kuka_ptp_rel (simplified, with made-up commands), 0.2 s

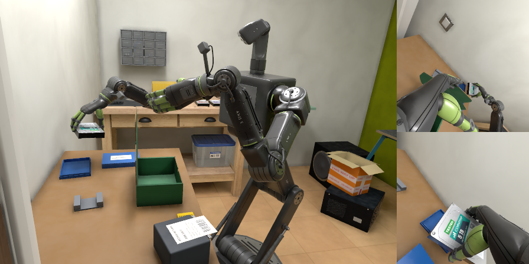R joints 56 43 -32 84 43 -74 19, 637 -343 163, 14 -1 -99, 99 -1 14, 96, tips 15 -4 125, 21 111 121, 4 109 124, -13 109 121, -28 103 103. L joints 56 21 -13 110 71 -85 99, 497 46 392, -7 -99 -14, -91 1 41, 96, tips 15 12 123, 21 -106 124, 4 -106 125, -13 -107 122, -28 -104 102. Torso joints 446. Base. Camera 928 815 547, -57 -76 -32, -81 58 5

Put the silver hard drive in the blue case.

R: PTP_REL {A1 3.09, A2 -5.67, A3 -2.17, A4 -12.32, A5 -3.87, A6 1.40, A7 1.09}
R: GRIP(83.4)
L: PTP_REL {A1 0.00, A2 0.01, A3 0.01, A4 0.08, A5 0.00, A6 -0.02, A7 0.06}
